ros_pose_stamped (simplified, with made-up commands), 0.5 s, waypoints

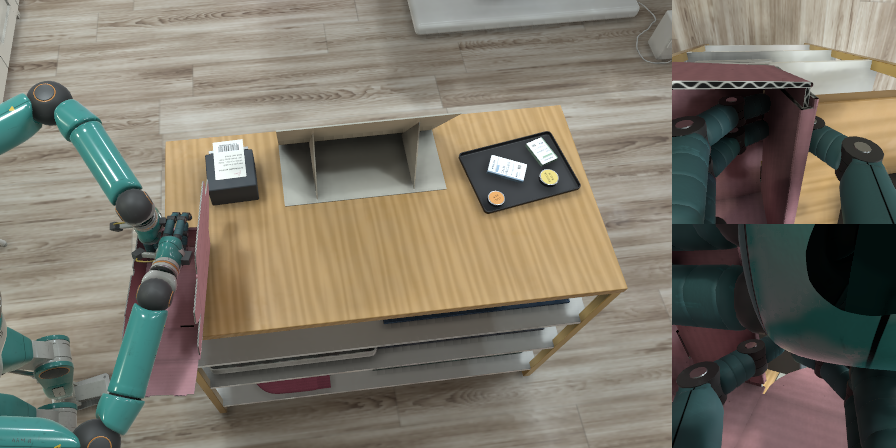R 555 143 916, 32 87 -39, 10 38 92, 3, tips 0 -7 143, 12 13 146, -12 13 146. L 487 157 854, 2 19 -98, 19 96 19, 7, tips 0 6 145, 12 -17 145, -12 -18 145. Base. Camera 697 -610 2203, 14 45 -88, 96 -27 1
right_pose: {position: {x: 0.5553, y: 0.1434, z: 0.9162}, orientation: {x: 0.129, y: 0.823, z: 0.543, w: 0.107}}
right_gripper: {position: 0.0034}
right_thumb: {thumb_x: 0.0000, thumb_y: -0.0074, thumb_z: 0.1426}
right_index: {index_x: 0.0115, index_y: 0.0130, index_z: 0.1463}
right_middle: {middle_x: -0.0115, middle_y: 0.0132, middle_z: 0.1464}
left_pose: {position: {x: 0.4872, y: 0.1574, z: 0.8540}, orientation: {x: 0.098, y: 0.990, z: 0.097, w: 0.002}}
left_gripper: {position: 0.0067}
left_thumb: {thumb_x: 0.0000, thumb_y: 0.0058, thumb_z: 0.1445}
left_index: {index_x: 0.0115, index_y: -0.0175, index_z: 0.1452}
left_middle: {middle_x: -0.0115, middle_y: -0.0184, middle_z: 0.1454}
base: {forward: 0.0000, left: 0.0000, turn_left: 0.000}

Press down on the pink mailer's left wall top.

right_pose: {position: {x: 0.5555, y: 0.1418, z: 0.8914}, orientation: {x: 0.133, y: 0.831, z: 0.531, w: 0.100}}
right_gripper: {position: 0.0471}
right_thumb: {thumb_x: 0.0000, thumb_y: -0.0508, thumb_z: 0.1497}
right_index: {index_x: 0.0115, index_y: 0.0128, index_z: 0.1463}
right_middle: {middle_x: -0.0115, middle_y: 0.0133, middle_z: 0.1464}
left_pose: {position: {x: 0.4874, y: 0.1575, z: 0.8507}, orientation: {x: 0.099, y: 0.990, z: 0.097, w: -0.001}}
left_gripper: {position: 0.0134}
left_thumb: {thumb_x: 0.0000, thumb_y: 0.0097, thumb_z: 0.1448}
left_index: {index_x: 0.0115, index_y: -0.0220, index_z: 0.1455}
left_middle: {middle_x: -0.0115, middle_y: -0.0230, middle_z: 0.1458}
base: {forward: 0.0000, left: 0.0001, turn_left: 0.000}
